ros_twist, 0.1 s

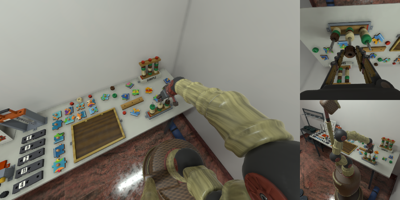R 460 23 212, 40 13 -91, -32 95 0, 41. Base. Head -9 56. Camera 43 180 828, 55 -9 -83, -16 -99 0

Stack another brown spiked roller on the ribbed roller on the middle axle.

twist: {linear: {x: 0.001, y: 0.000, z: -0.109}, angular: {x: 0.00, y: 0.00, z: 0.00}}
gripper: {position: 0.032}
cmd_vel: {linear: {x: 0.000, y: 0.000}, angular: {z: 0.00}}
head: {pan: 0.00, tilt: 0.00}
